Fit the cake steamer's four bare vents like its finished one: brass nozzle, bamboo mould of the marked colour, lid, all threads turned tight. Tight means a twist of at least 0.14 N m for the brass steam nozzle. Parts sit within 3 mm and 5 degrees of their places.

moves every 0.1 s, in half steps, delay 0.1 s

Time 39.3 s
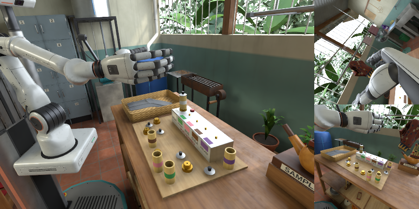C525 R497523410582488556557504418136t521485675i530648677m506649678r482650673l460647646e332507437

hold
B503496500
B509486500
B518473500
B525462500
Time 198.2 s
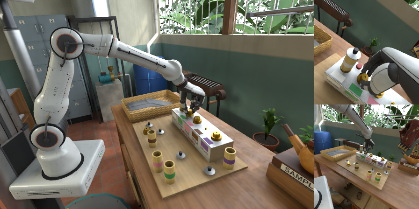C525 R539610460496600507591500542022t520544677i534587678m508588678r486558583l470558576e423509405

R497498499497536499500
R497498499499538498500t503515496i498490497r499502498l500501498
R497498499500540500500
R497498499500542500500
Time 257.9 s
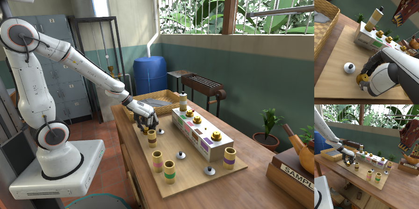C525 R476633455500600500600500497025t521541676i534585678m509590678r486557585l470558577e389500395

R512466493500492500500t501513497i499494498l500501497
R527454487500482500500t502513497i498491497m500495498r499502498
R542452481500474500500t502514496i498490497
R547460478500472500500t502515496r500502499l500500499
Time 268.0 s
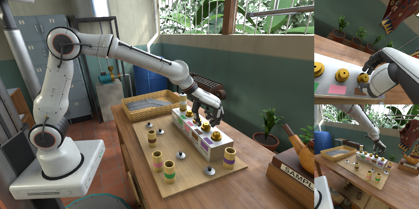C525 R552610423499600500600501503040t522536677i534597678m509597678r486557594l470555584e424508400

R498498497502460499500
R498498497502458499500
R499496498502458499500
R501496497503456501500
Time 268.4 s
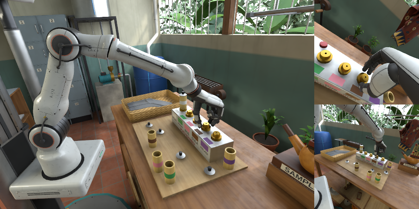C525 R552610423500600499594500533040t522536677i534597678m509597678r486557594l470555584e426509397

R499498498503450501500
R499498498503444501500
R499498498503436501500
R499498498501430502500
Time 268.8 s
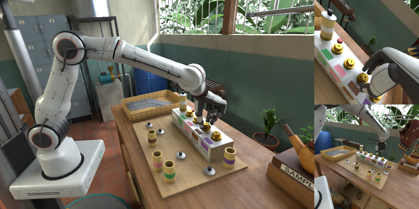C525 R552610423500600499575500566040t522536677i534597678m509597678r486557594l470555584e432512394

R499498498501422502500
R499498498501418502500
R498498497502422503500
R498498497502430503500
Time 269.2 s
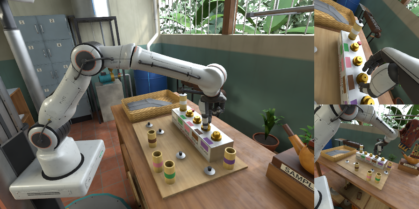C525 R552610423501600499528501596040t522536677i534597678m509597678r486557594l470555584e446523392

R499500498502446503500
R497500499500466504500
R497500499499484503500
R497498499
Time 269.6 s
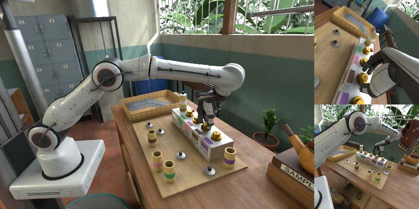C525 R552610423500600500487500599040t522536677i534597678m509597678r486557594l470555584e458536392

hold
hold
Rt499504500i500496500m500496500
Rt499505500i500495500m500495500
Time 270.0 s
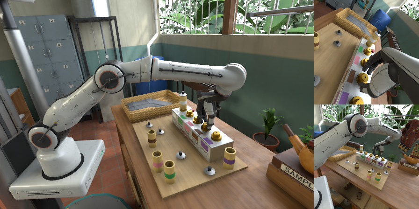C525 R552610423500600500485500599040t522536677i534597678m509597678r486557594l470555584e459537392

R496498498500502500500t500505500i500495500m500495500
Rt500505500i500495500m500495500
Rt500504500i500495500m500495500
Rt500504500i500495500m500495500
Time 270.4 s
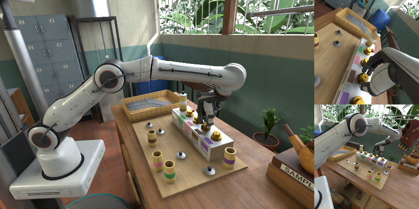C525 R552610423500600500486500599028t521541677i534591678m509591678r486557594l470555584e459537392

R499500498500502500500t500499500i500495500m500500499
R499500498t500503499i500498499m500498499
R499500498500502500500t501509497i499497498m500496498r500500497l500501498
R499500498500504500500t501515496i499495498m500493498r500500496l501500496
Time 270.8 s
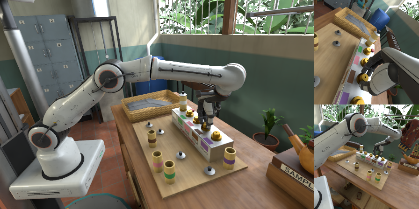C525 R552610423500600500487500599025t521542677i534587679m509589678r486557594l470555584e459537392

R497498499500514500500t501511497i499495499m500494498r500500496l501501496
R497498499502528499500r500500496l501501496
R497498499502548499500t501510498r500500496l501501496
R497496499500566500500t501512497r500500496
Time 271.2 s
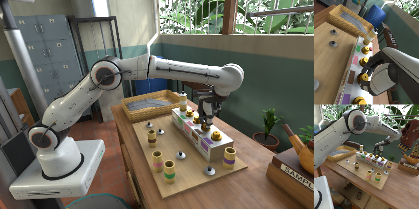C525 R552610423499600500498500600023t521544676i534587678m509588678r486557589l470556580e456533391

R497498499499578498500t501513497i499494498m499493498r500501496l500501497
R497498499501584497500t502515496i499493498r500501496l500501497
R497496499500578496500r499501496l500501497
R497498499500572496500r499501497l500501497
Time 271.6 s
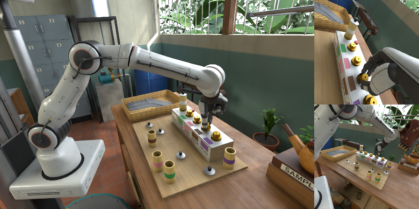C525 R552610423498600501551500586023t521544676i534587678m509588678r487557584l470558576e441518392

R497498499498566497500m500493497r499501497
R498496501499556498500
R499498498499550498500r500502499l500501499
R497498499499546498500
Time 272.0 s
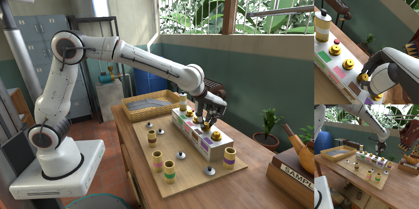C525 R552610423499600501586500552022t521544676i534587678m509588678r486558580l469559573e430511395

R497496499496542498500
R498498501497540499500r499502499
R498496501499538498500
R497496499499538498500
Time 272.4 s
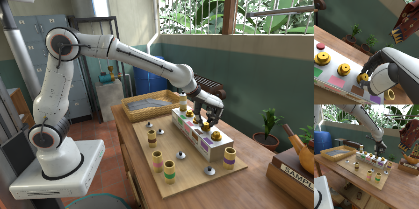C525 R552610423500600501598500520022t521544676i534587678m509588678r486560580l469560572e425509398

R498498501497540499500
R498498501498542501500
R499498498498546501500
R500498500498552501500
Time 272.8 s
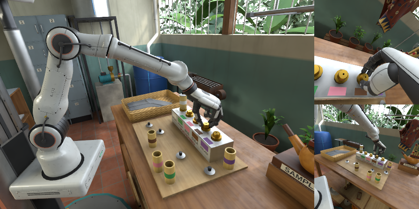C525 R552610423500600501599500490022t521544676i534587678m509588678r485561579l469560572e424508400

R498496501497560499500
R497496499497572499500
R499498498498580501500
R500498500498588501500
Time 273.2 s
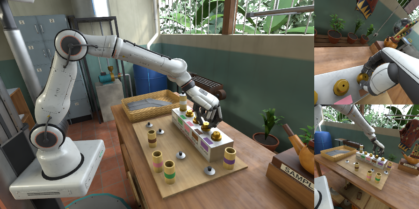C525 R552610423501600501585500447022t521544676i534587678m509588678r485561579l469560572e427511406

R498496501498588501500
R497496499499584503500
R499498498499580503500
R497498499499566503500
